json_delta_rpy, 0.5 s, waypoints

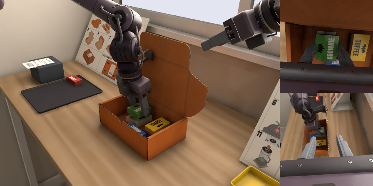R 523 -215 305, -1 82 -57, 100 2 1, 46. L 468 -8 57, 24 1 -97, 1 -100 -1, 49. Base. Camera 38 -542 471, 56 69 -47, 78 -63 0

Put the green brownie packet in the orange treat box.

{"right": {"position": {"x": -0.5, "y": 1.7, "z": 0.6}, "rotation": {"roll": -0.1, "pitch": 0.0, "yaw": 0.0}}, "left": {"position": {"x": 0.6, "y": 2.4, "z": -14.9}, "rotation": {"roll": -0.2, "pitch": -0.3, "yaw": 0.0}, "grip": 0.35}, "base": {"forward": 0.0, "left": 0.1, "turn_left": 0.0}}
